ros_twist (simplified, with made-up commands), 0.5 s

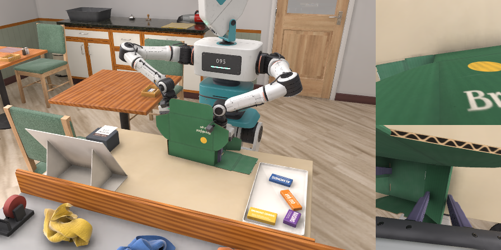R 367 -126 70, 0 24 -97, -2 -97 -24, 48. L 412 94 15, 0 0 -100, -2 -100 0, 2. Base. Camera 1638 511 845, -81 -38 -45, -42 91 -1

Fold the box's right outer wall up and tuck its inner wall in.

right_twist: {linear: {x: -0.007, y: -0.004, z: -0.053}, angular: {x: -0.46, y: -0.22, z: -0.03}}
right_gripper: {position: 0.031}
left_twist: {linear: {x: 0.000, y: 0.000, z: 0.000}, angular: {x: 0.00, y: 0.00, z: 0.00}}
left_gripper: {position: 0.003}
cmd_vel: {linear: {x: 0.000, y: 0.000}, angular: {z: 0.000}}
